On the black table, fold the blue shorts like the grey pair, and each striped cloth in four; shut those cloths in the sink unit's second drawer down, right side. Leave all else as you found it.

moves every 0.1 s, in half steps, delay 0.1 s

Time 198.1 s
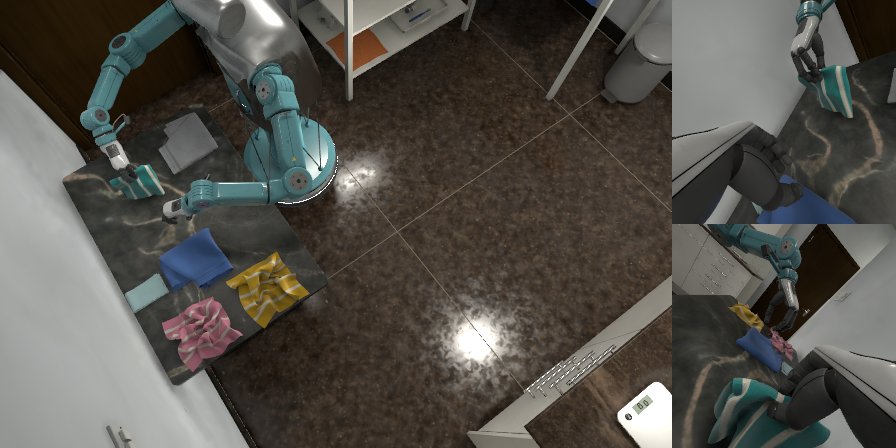C569 R317884446513596474541471414001t515532624i520546624m505549625e312847548 L363882407491600499599509510026t515474624i521432625m504432625e459854422

R497502502484500492500
R493508508484500492500
R489516516484500492500
R486524524483500491500
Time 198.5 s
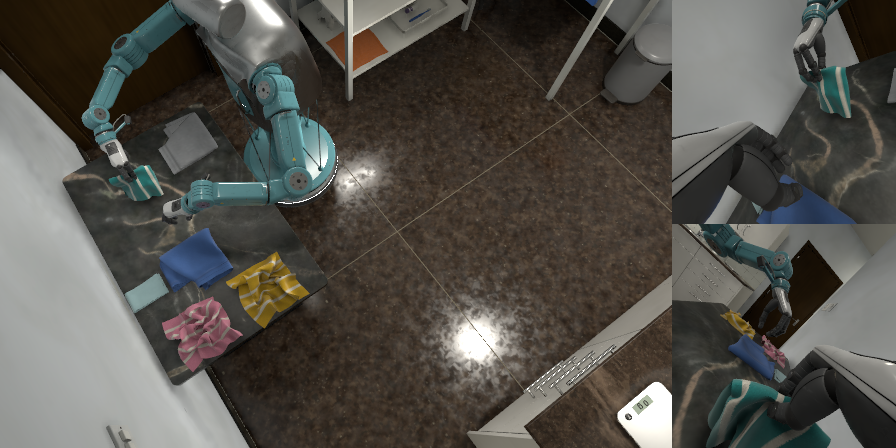C569 R316885446518591464539460417001t515532624i520546624m505549625e311853552 L363882407491600499599509510026t515474624i521432625m504432625e459854422

R482530529483500491500
R484530528484500492500
R487528525488500494500
R487528525489500496500
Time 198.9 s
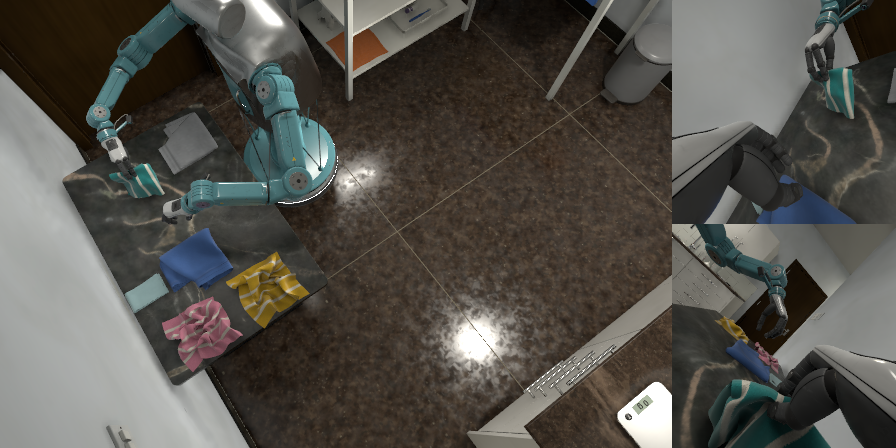C569 R313890452523585452536447423001t515532624i520546624m505549625e311863560 L363882407491600499599509510026t515474624i521432625m504432625e459854422

R487530525489500496500
R486530524491500495500
R486530524491500495500
R486528524491500495500e506520518
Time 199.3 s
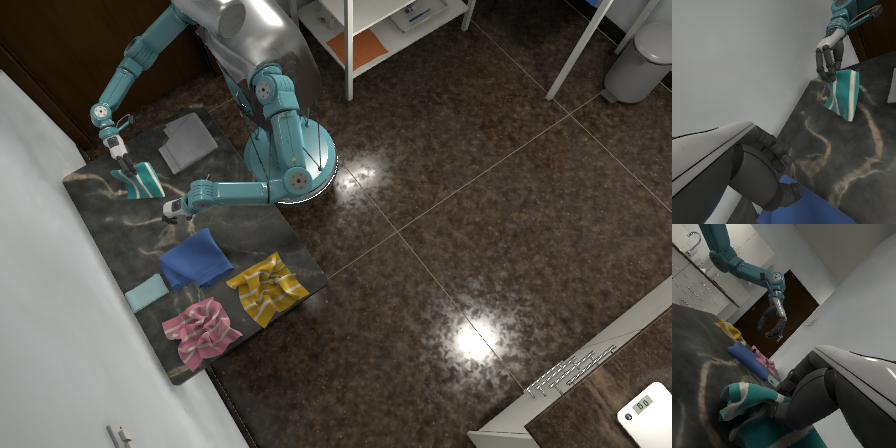C569 R310896457526580446534440428001t515532624i520546624m505549625e313870565 L363882407491600499599509510026t515474624i521432625m504432625e459854422

R486528524492500496500
R487526523492500496500
R487526523492500496500
R487522523495500496500
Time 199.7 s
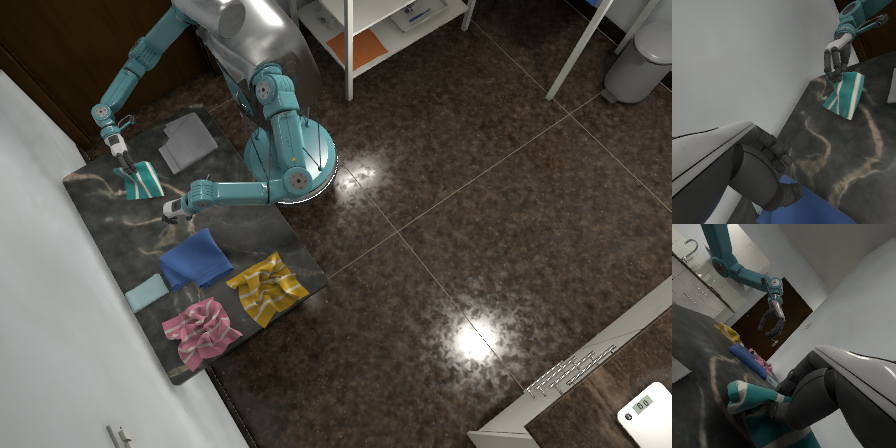C569 R308902462529575440532434432001t515532624i520546624m505549625e315875568 L363882407491600499599509510026t515474624i521432625m504432625e459854422

R489520521496500498500
R490520520
R489518519497500500500
R489516516496500498500
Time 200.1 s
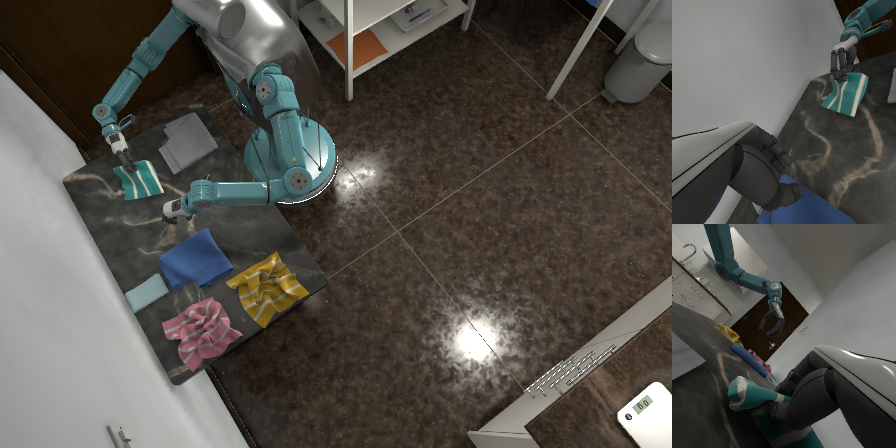C569 R305906466530572438531431435001t515532624i520546624m505549625e316878570 L363882407491600499599509510026t515474624i521432625m504432625e459854422

R491516517
R492514516499500498500
R491512515499500498500
R493512513497500500500
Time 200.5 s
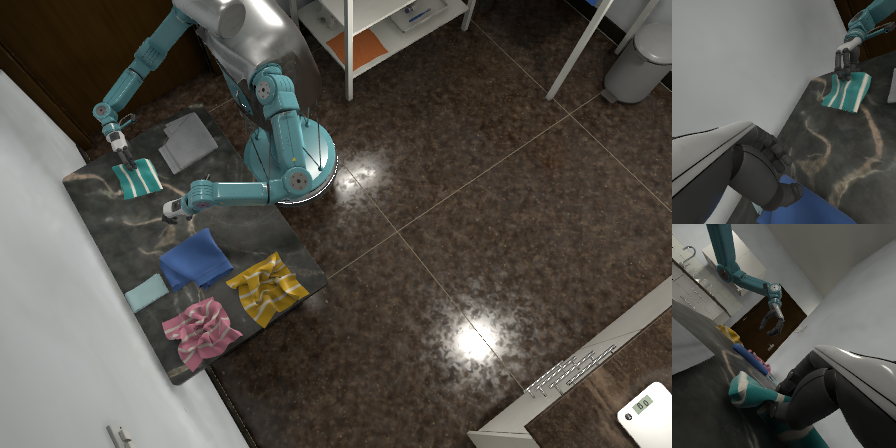C569 R303909470530571436530429436001t515532624i520546624m505549625e317879571 L363882407491600499599509510026t515474624i521432625m504432625e459854422

R494510512497500500500
R496508508
hold
hold
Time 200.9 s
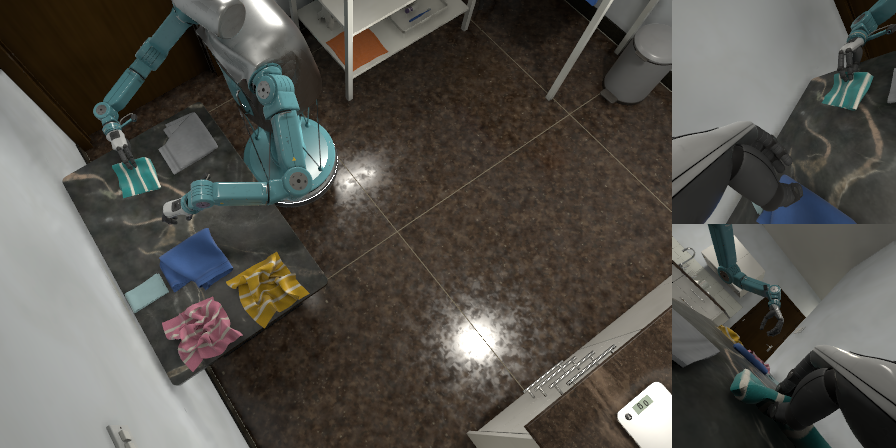C569 R302912472531569435530428437001t515532624i520546624m505549625e318880572 L363882407491600499599509510026t515474624i521432625m504432625e459854422

hold
R496498505500498500500t501511497i500495498m500498499
R493496511t501507498i501501500m499503500
R491498515t501499500i501515503m499513501
R492498516t501493500i500521502m500516501
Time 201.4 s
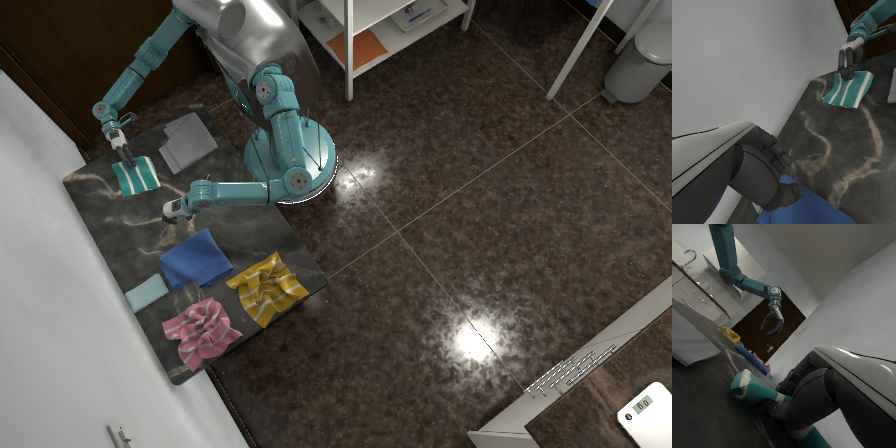C569 R301911473531569435530428438002t515532624i521546624m504550625e317880572 L363882407491600499599509510026t515474624i521432625m504432625e459854422

R491498517t501492500i500523501m500514500
R489498519503500500500t500493500m500510500
R489500521i500507499
R486500524t500499500
